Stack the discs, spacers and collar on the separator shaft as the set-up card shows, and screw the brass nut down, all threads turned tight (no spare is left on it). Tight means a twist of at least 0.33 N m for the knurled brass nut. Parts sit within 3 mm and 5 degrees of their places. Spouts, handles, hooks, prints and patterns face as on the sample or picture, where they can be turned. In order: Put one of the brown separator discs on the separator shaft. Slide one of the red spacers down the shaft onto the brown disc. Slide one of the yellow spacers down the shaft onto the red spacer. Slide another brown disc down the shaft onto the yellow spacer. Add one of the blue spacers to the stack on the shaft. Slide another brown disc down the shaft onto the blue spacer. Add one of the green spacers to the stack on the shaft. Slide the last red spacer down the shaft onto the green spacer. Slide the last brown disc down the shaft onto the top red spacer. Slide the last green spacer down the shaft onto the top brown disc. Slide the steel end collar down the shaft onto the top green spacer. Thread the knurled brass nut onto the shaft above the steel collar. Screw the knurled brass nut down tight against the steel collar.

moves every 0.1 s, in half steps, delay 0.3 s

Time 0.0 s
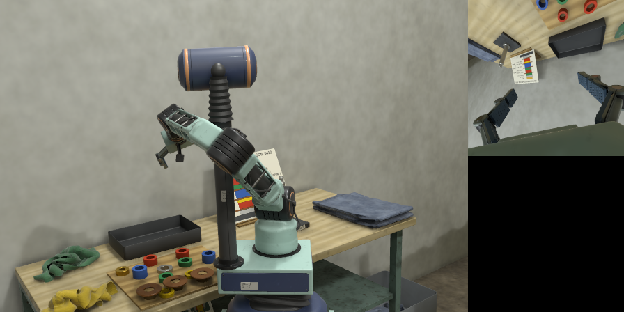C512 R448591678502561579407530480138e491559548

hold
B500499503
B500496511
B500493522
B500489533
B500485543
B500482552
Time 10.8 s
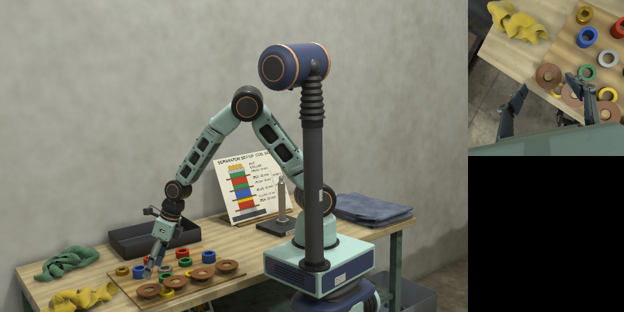C512 R421672629463593504520504598094e503540613

hold
hold
R498514501
R493530502
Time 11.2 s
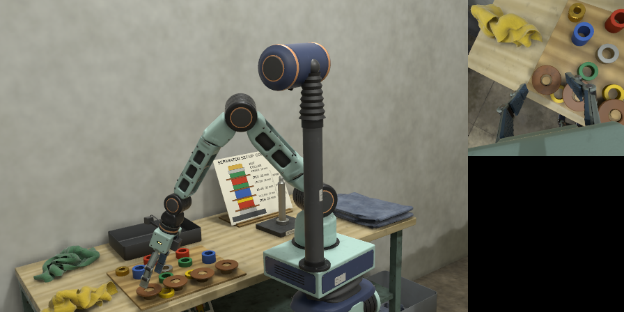C512 R420677629461591512529500596094e499544606

R491536502
R493534502
R496526501
R496516501
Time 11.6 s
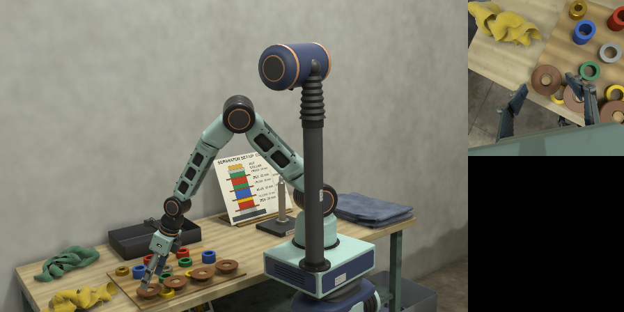C512 R419680629461591512529500596094e496546607

hold
R500502500
R500500500500500500479
hold
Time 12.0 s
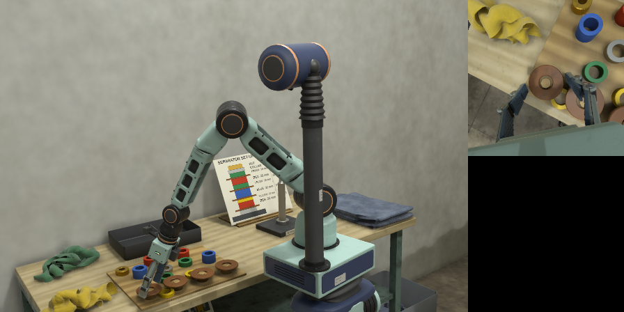C512 R418686630461591512529500596094e492549609

hold
hold
hold
hold
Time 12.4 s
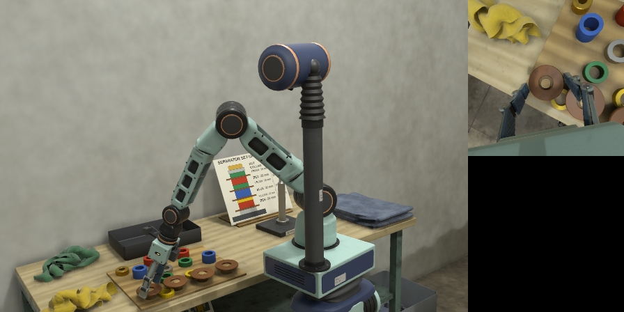C512 R418686630461591512529500596084e492549609

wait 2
R502480501
R505460505500502500500
R522442527500508500500
R539438548500512500500
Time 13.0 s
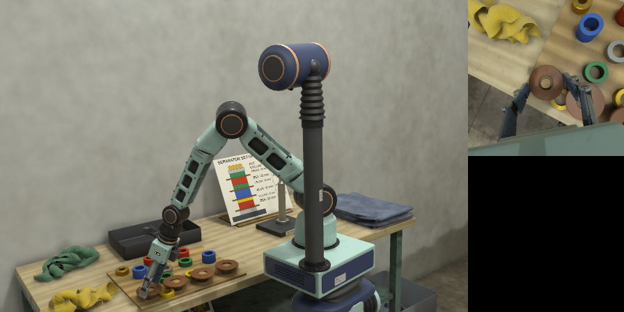C512 R418686630461591512529500596083e492549609

R552442566498514499500
R562454577499514498500
R565462582501514498500
R566466584501514498500e545472525
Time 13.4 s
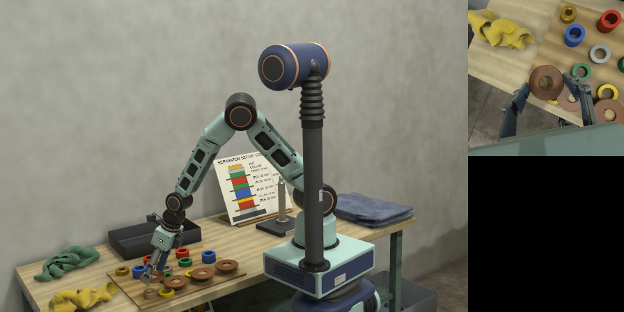C512 R422675635461591514533500594083e501542609

R566468584501514498500
R567470583501514498500
R568472585501514498500
R567472583501514498500
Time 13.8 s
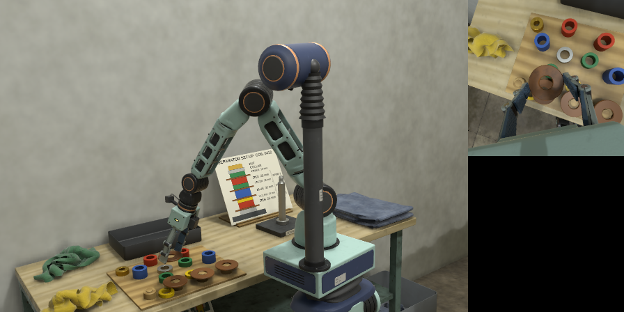C512 R436666653464592517543500590083e512534616

R567472583501512498500
R567472583501512498500
R568472585501514498500
R568474585500514500500
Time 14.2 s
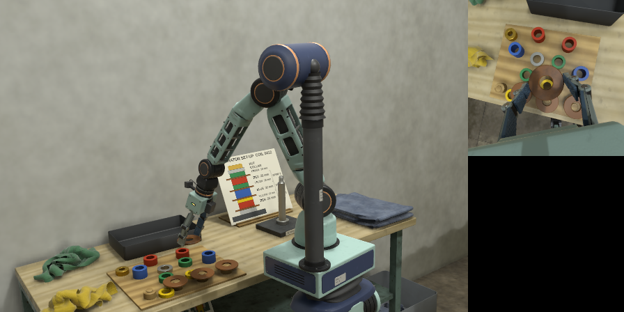C512 R450659671466592520552500585083e522530623

R568474585500514500500
R568474583501514498500
R571474582501514498500
R570474584501514498500
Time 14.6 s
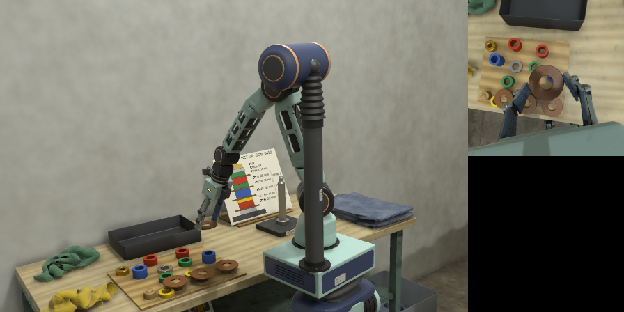C512 R465653690469592523560500580083e531527628

R570472584500514500500e501502513
R569472581500512500500
R570472579502512499500
R573472580502514499500
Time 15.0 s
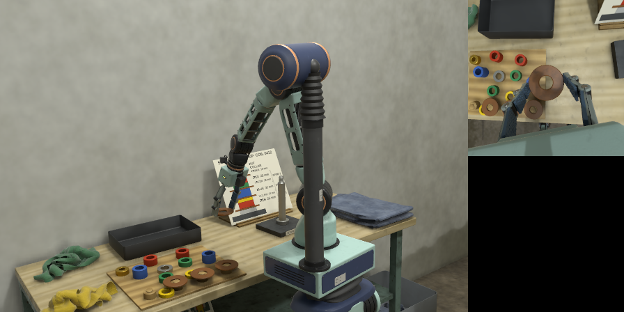C512 R480647708472592526568500574083e535527632

R573472580502514501500
R573470580502514501500
R573470580501514498500
R571472580501514498500
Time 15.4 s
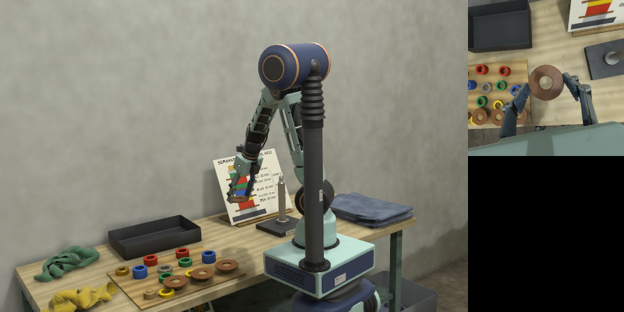C512 R496641726474592528574500567083e535527636

R573476580502514501500
R573478580504514501500e482520551
R573480582504514501500
R570484584502514501500
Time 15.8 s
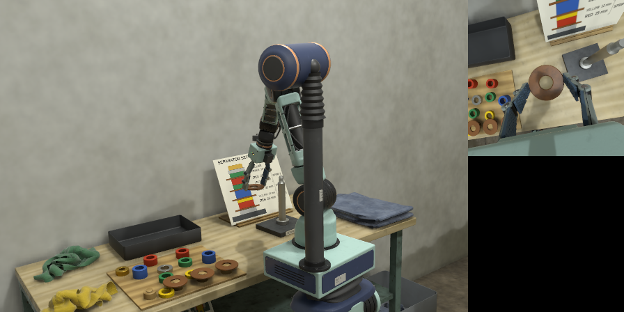C512 R511634744477592531581500559083e532530644

R570492586502516501500
R567498583502516499500
R553506564502514499500
R536510543504512501500
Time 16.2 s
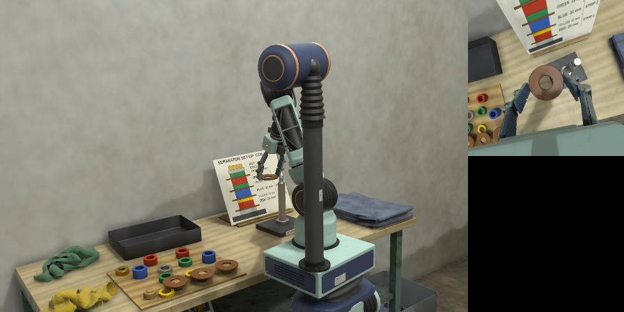C512 R527630762480592534586501550083e528535657

R517506521
hold
R498500499
hold
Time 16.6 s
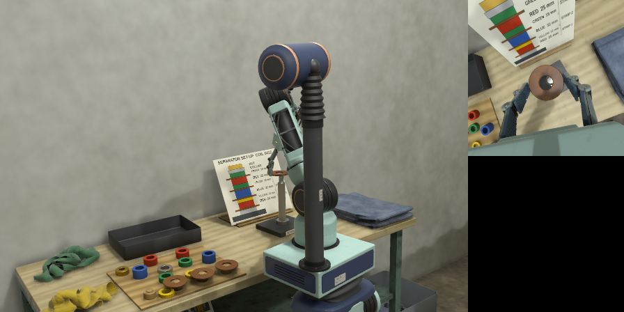C512 R539631777483592537591501541083e529542670

R500502500
R503512503
R507522504499500498500
R505530504
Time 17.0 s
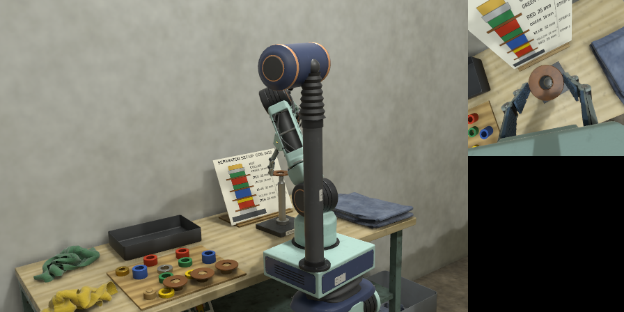C512 R539631778483591538592500540083e529542670

R502532501e491510510
R500532500
R500534500
R500542500
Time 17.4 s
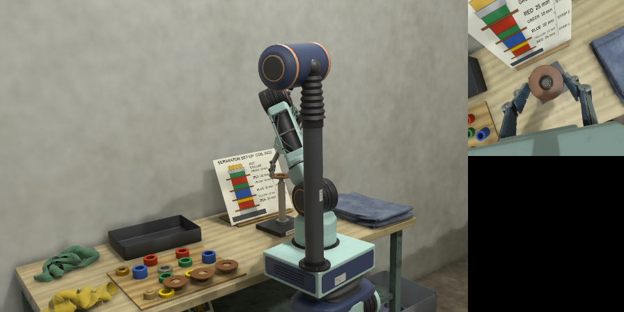C512 R540635779484592537592500540083e529544673

R500552500
R499568502
R502576501
R500578500
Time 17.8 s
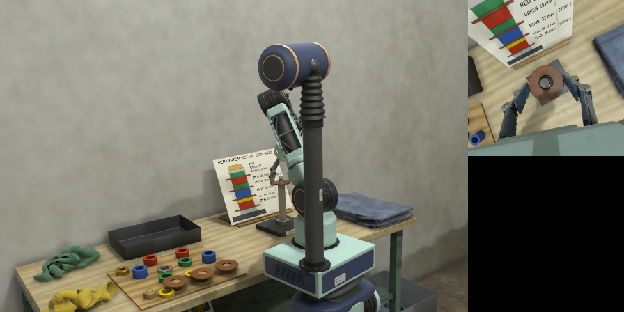C512 R540643778484592537592500540083e528546675

R500578500e497532532
R500578500e497534532
R500578500500500500500e506532533
R500576500e507532533
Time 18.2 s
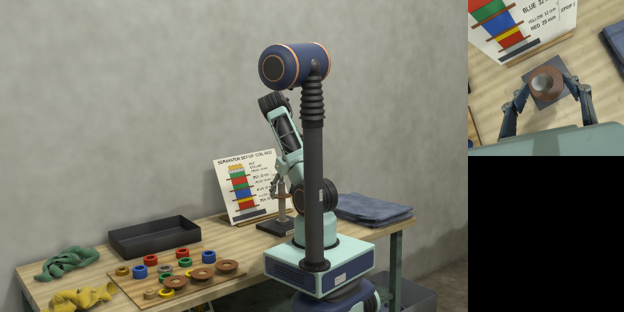C512 R540659778484591537592499540083e528550681

R500570500e508532531
R500550500e506524522
R500536500
R501504504494498500500
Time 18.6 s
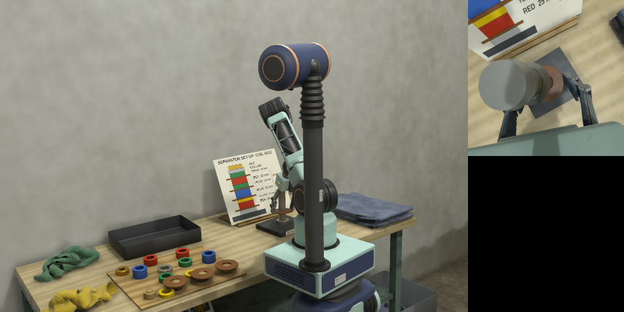C512 R540677778484591538592499540083e529557688

R501502504498500499500
hold
hold
hold
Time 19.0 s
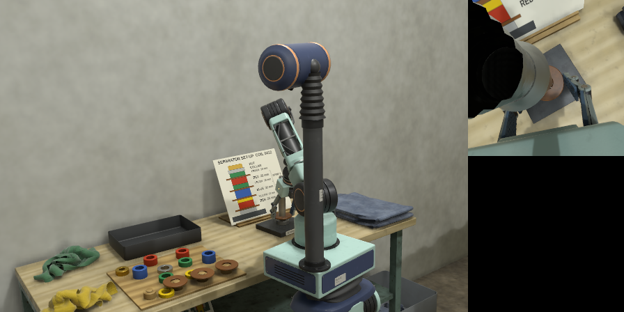C512 R540680778484590540592498540083e531558689

R499500502502500501500
R499500502503500503500
R501500502505500505500
hold
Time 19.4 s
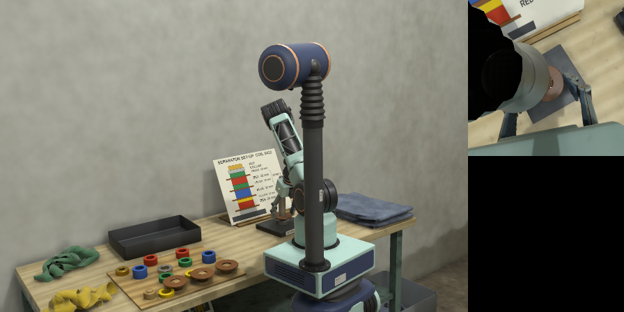C512 R540680778484590540592498540083e530558689

hold
R499498502502502501500
hold
R499498502502500501500
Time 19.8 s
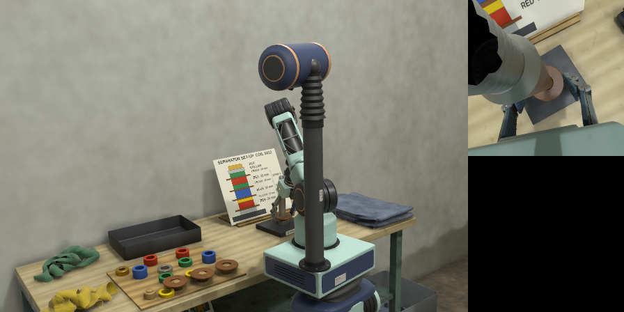C512 R540681778482589542592500540083e533557689

hold
hold
hold
R499504502
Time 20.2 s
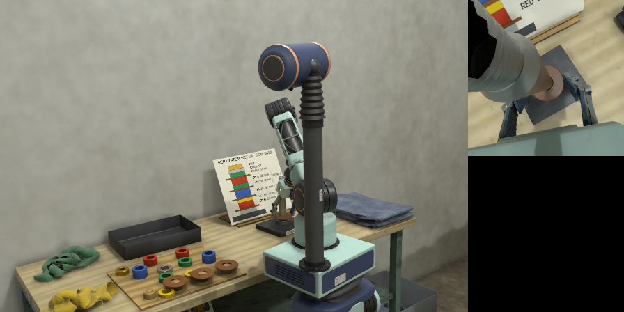C512 R540681778482589542592500540083e534557689

R499508502
R499510502
R501510502
R501510502
R499510502
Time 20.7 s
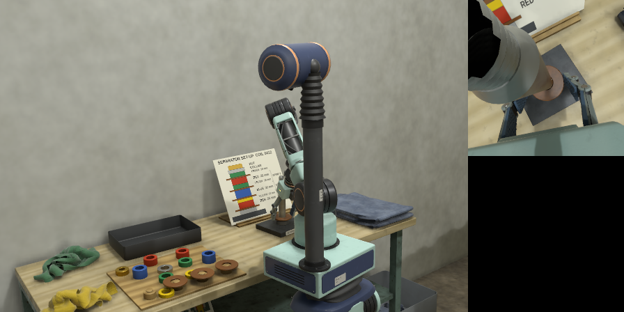C512 R540682778482589542592500540083e534558690

R499510502
R500500500
hold
hold
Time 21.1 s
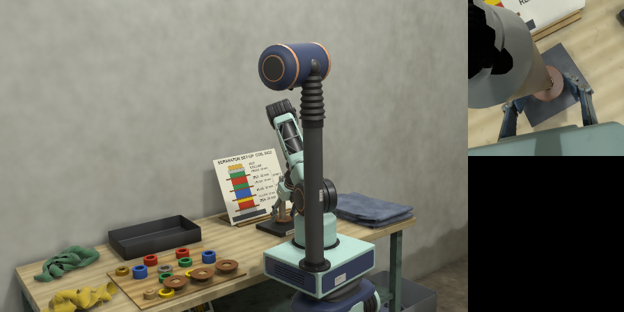C512 R540684778482589543592500540083e534559691

hold
hold
hold
R499500502500500500513
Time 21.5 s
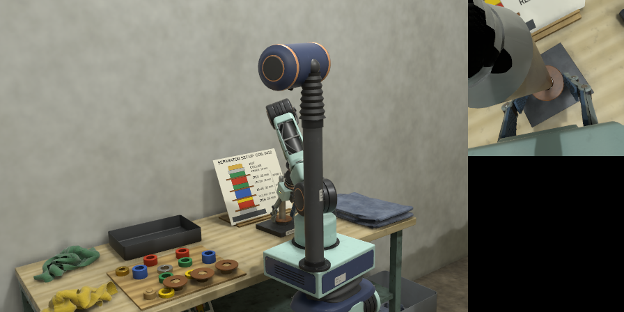C512 R540684778482589543592500540083e535558690

hold
hold
hold
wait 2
R502492494
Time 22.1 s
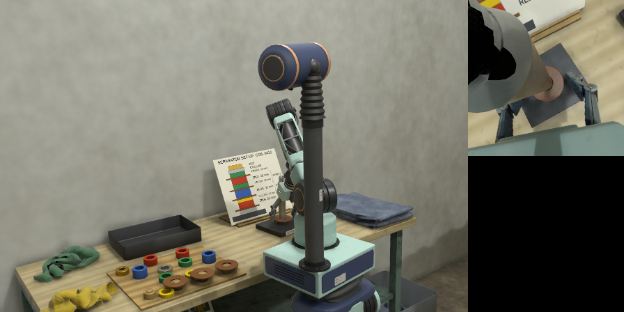C512 R540684779482589543592500540096e535559691

R501472480500498500500
R497458458500496500500
R485460427500492500500
R464472411498490499500
R443482412498490499500
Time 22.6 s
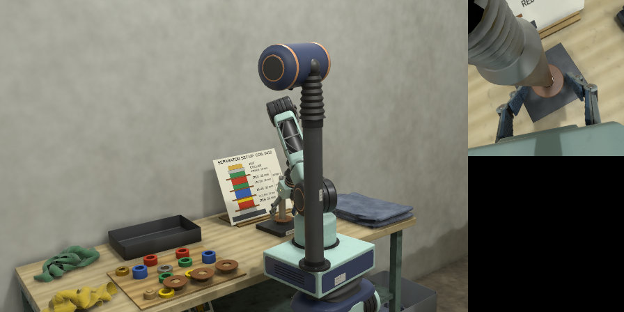C512 R540680776481588543591500541096e535556688

R424490421498490499500
R411494430498488499500e479472455
R405494437499488502500e474480460
R404496443499490502500e477484463
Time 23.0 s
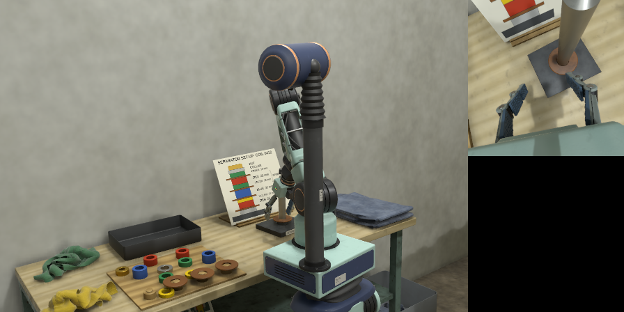C512 R531674757479589541588499547096e536544676

R403498444498490499500
R403498444498490499500
R403498446499488502467
R403500446499488502500
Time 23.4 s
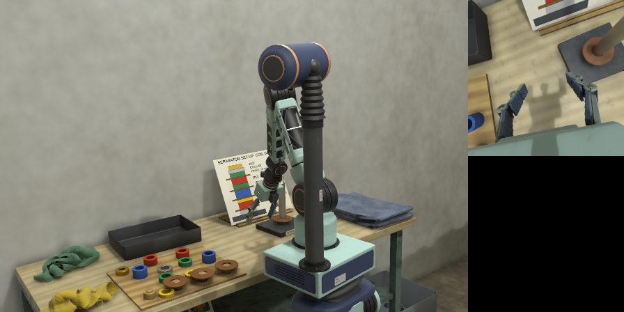C512 R511672743475589539585500553096e532539667

R403502446500490500500
R400502448500490500500
R402502448500490500500
R404502451499490502500
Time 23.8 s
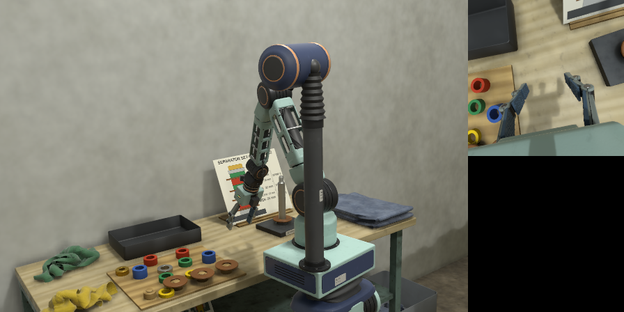C512 R490672731472589537580500560084e527537660

R400502450499488502500e445510466
R399502452500488500500e430514452
R397502451500488500500e427518447
R401508452499490502500e431524448
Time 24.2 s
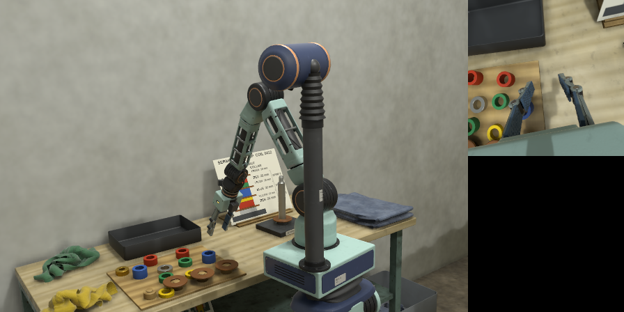C512 R468673719469589535575500566063e520538656

R410512459501490502500e443526459
R431518471502492501500e459524483
R456518486500494500500e478518504
R481510495e493508511
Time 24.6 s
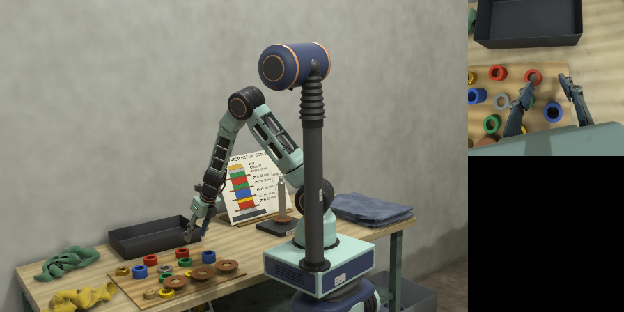C512 R447675708466589532569500572063e504542644

Re502500507
R500498500
hold
hold
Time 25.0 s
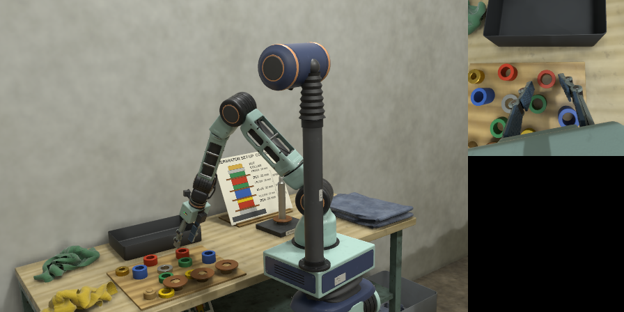C512 R439678705465589531567500575063e497546642

R496516505
R493532509
R491542510
R490540508
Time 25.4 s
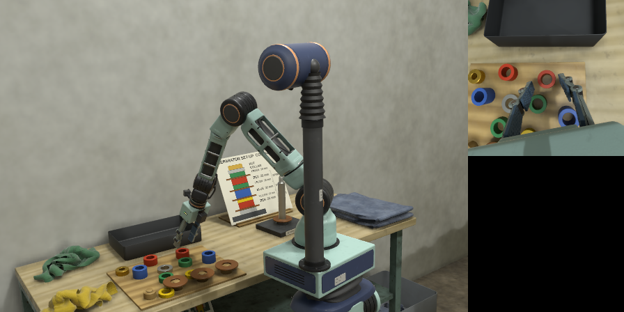C512 R439678705465588531567500575063e498546643

R492528506e523516568
R495518505e521512551
Re512506526
Re504502507
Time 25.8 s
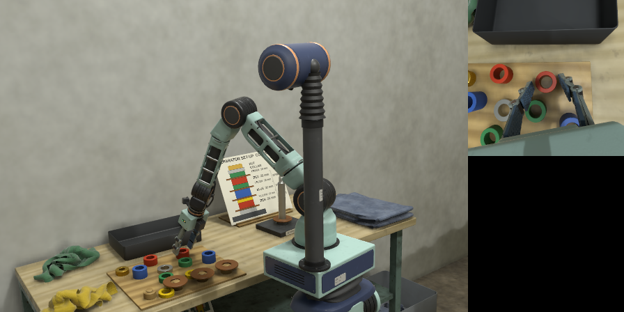C512 R437686707465588531567500574063e498550654

Re502500501
R500500500500498500479e500500500
Re500500500
Re500500500
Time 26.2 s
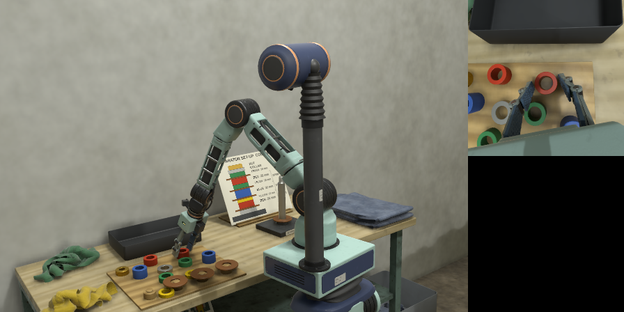C512 R436688708465588531567500575063e501552661

Re500500500
Re500500500
Re500500500
Re500500500
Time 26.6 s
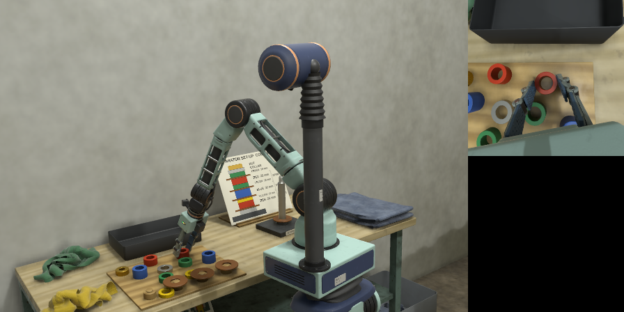C512 R436688708465588531566500575052e501552661

Re500500500
Re500500500
Re500500500
Re500500500
Re500500500
Re500500500
R500498500
R500480500e502488484
R503460503500502500500e536476506
R521438514500506500500e579466536
R544426529500508500500e601460540
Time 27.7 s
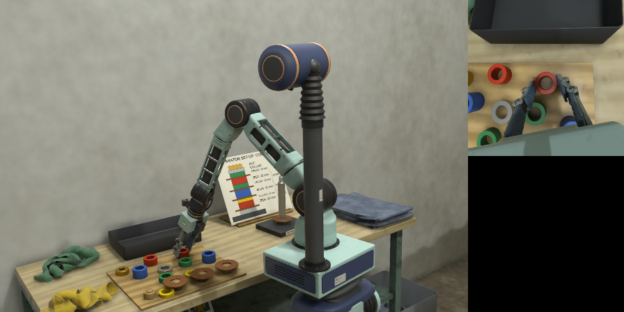C512 R436687708465589531566500575052e501552661

R562426540499510502500
R572434547500512500500
R579442551498510499500
R582444556500510500500
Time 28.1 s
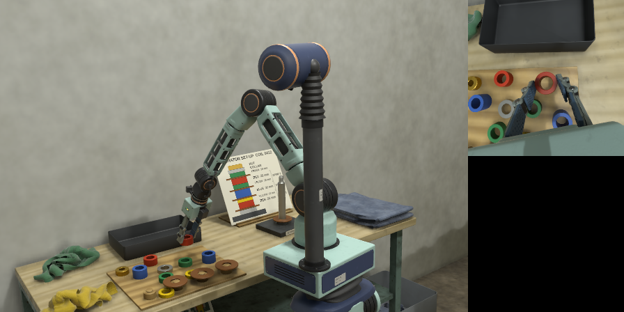C512 R443673712466588533570500572052e514545665

R582448556500512500500
R582448556500512500500
R584450558500512500500
R586454559500512500500
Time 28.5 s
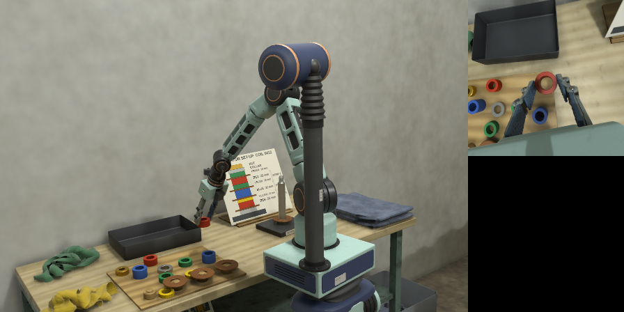C512 R460660724469588536575500566052e534538666

R584454558500512500500
R586456557501512498500e574504502
R586458557501512498500e585512509
R589456562500512500500e588518512
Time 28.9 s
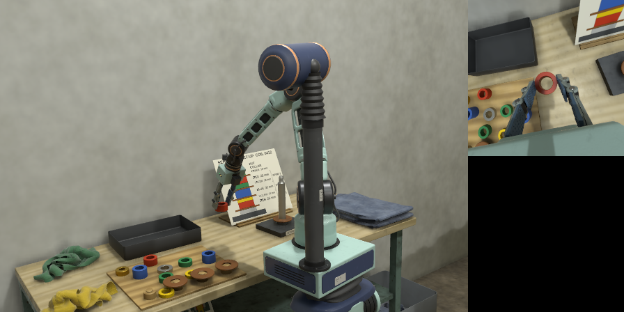C512 R478649736472588538581500559052e550535665

R587458559500512500500e584522511
R589458560500512500500e573522506
R587460559500512500500e565524505
R587460559500512500500e557524505
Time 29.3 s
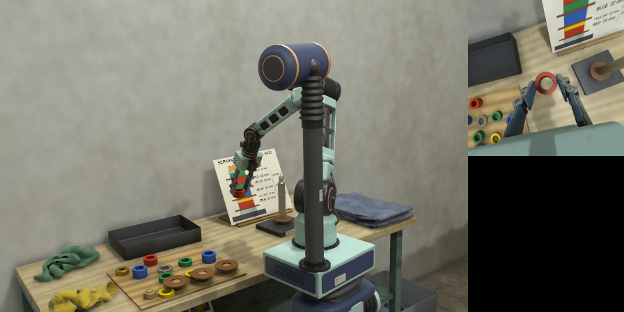C512 R497639749476588540586500551052e567537666

R589466560502512501500e546522504
R589470560500512500500e547530511
R591478560501514498500e544532514
R587488559501514498500e532526513
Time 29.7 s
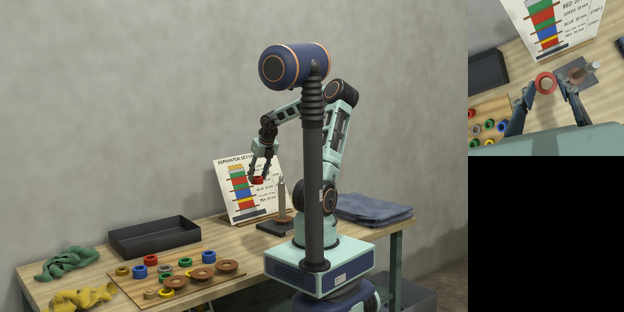C512 R516630762479588542590501544052e583542668

R568498546502512499500e518516511
R547506532502510499500e509510507
R525508515e501504502
R507504504500502500500e498500499
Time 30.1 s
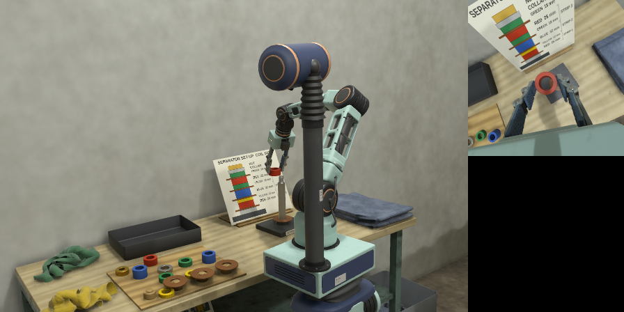C512 R535626775483589543594501535052e592549671

hold
hold
R502512501
R503524503
